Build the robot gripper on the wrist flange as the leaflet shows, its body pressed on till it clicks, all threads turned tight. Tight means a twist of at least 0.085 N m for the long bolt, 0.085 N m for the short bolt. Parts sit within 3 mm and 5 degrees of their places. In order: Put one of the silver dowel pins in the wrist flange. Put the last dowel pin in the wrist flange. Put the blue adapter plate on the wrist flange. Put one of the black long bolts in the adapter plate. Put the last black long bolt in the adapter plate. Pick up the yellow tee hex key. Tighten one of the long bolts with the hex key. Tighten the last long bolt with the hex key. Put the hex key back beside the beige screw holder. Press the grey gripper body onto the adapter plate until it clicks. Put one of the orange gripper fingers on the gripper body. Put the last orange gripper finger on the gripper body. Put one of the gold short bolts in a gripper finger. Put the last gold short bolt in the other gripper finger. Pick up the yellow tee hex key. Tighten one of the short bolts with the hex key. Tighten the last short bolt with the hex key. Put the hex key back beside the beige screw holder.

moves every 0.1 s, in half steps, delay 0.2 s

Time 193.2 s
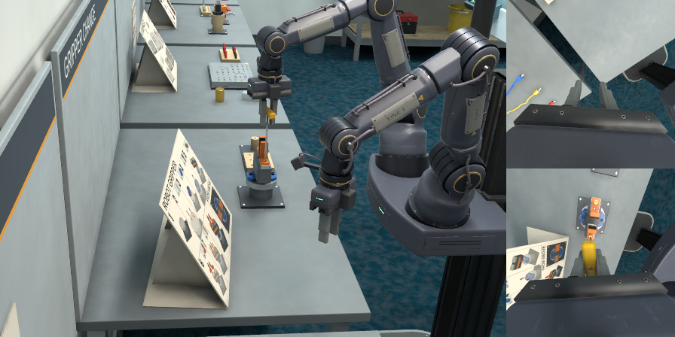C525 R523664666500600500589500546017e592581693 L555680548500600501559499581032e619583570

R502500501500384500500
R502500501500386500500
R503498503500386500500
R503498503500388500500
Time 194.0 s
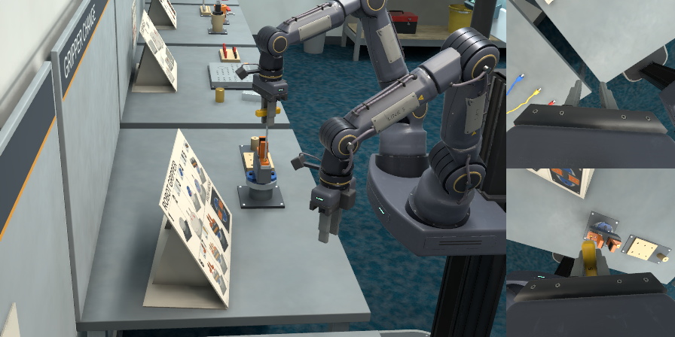C525 R523664666500600500440500580017e588583704 L555680548500600501559499581032e619583570

R503500503499382502500
R503498503499386502500
R502498501500386500500
R502498501502386501500
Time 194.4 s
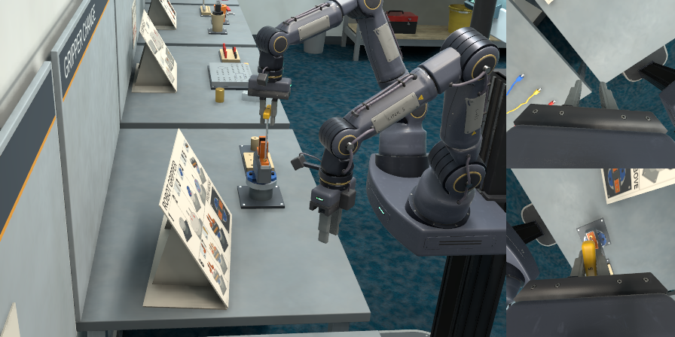C525 R523664666500600500400500507017e586584708 L555680548500600501559499581032e619583570

R502500501500384500500
R502498501500384500500
R502498501499384502500
R502500501499392502500
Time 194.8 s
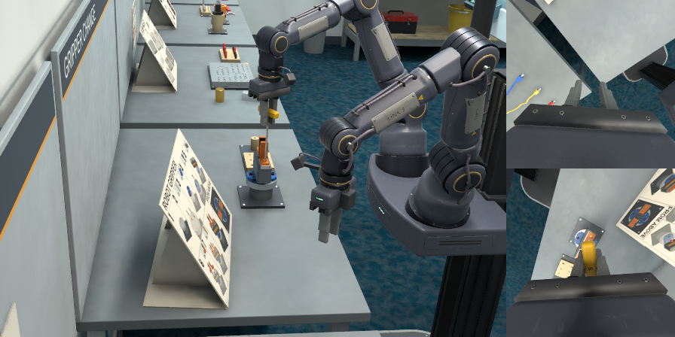C525 R523664666500600500429500429017e584586712 L555680548500600501559499581032e619583570

R502506501500434500500
R502512501500476500500
R503508500
hold
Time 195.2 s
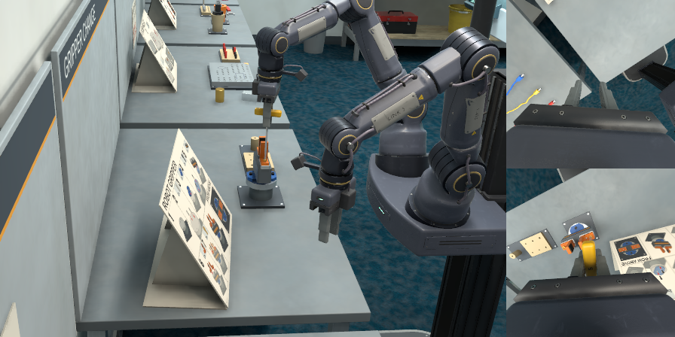C525 R523665666500600500484500401017e581587715 L555680548500600501559499581032e619583570

R503502503500500500500
hold
R502502501500508500500
R502502501500550500500
R503502503500596500500
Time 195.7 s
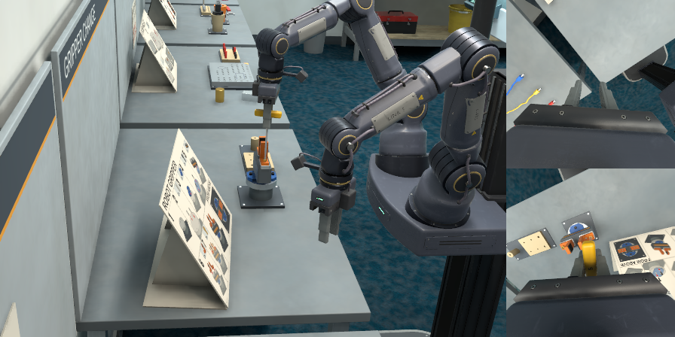C525 R523665666500600500485500401017e581588715 L555680548500600501559499581032e619583570

R503502503500614500500
R503502503500620500500
R503502503500620500500
R503502503500620500500
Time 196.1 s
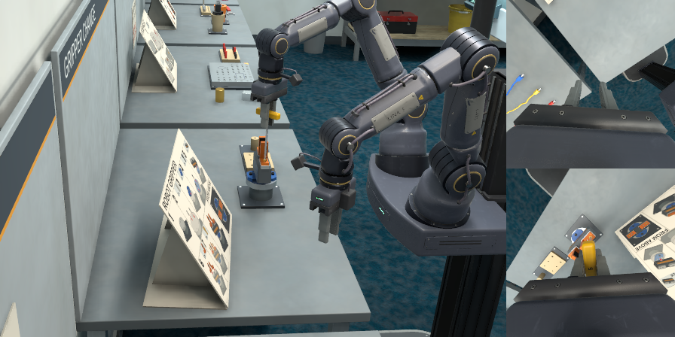C525 R523665666500600500442500418017e583586713 L555680548500600501559499581032e619583569

R503502503500622500500e511492472
R502502501500624500500
R503502500500622500500
R502502501500622500500
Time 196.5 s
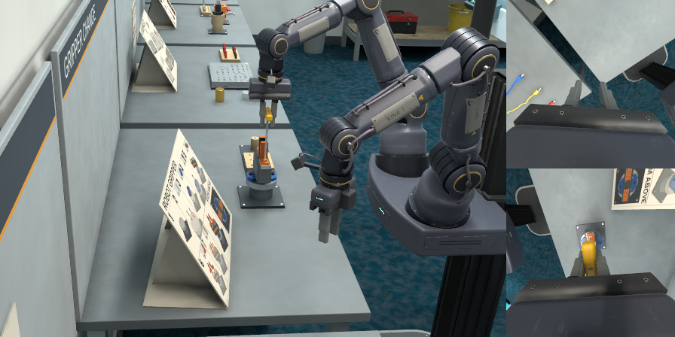C525 R523665666500600500400500493017e585584709 L555680548500600501559499581032e619583569

R503502503498620499500
R503502503498620499500
R503502500500622500500
R503502500500620500500
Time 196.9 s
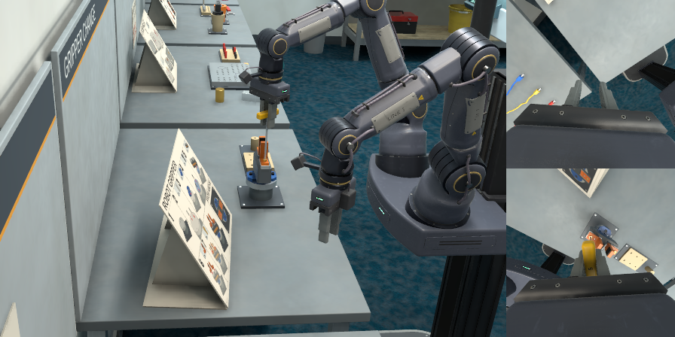C525 R523665666500600500431500573017e588583704 L555680548500600501559499581032e619583570

R503504500500624500500
R502504501500622500500
R502504501498618499500
R502504501498622499500e510498464
